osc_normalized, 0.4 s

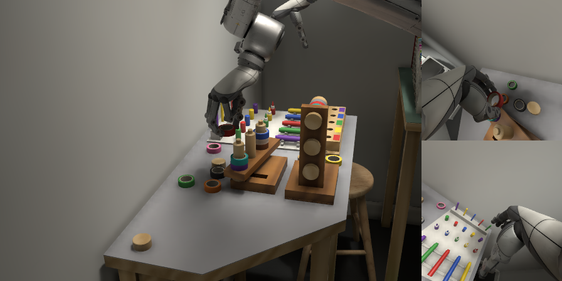R 546 -294 245, 0 0 -100, 100 0 0, 104, tips 9 -10 133, 25 112 135, 7 113 135, -11 113 131. L 612 115 141, 2 -1 -100, -56 -83 0, 34, tips 14 -24 134, 26 -75 135, 7 -74 136, -11 -45 61. Base. Camera 317 1044 558, 31 -85 -42, -95 -32 -5

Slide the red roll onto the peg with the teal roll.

[-0.001, 0.002, 0.001, 0.000, 0.000, 0.000, -1.00, 0.000, 0.000, 0.000, 0.000, 0.000, 0.000, 0.000, 0.000, 0.000, 0.000, 0.000, 0.000, -0.196, 0.131, 0.011, 0.011, 0.000, -0.013, 0.62, 0.000, 0.000, 0.000, 0.000, 0.000, 0.000, 0.000, 0.000, 0.000, -0.006, -0.012, -0.005, 0.000, 0.000, 0.000]
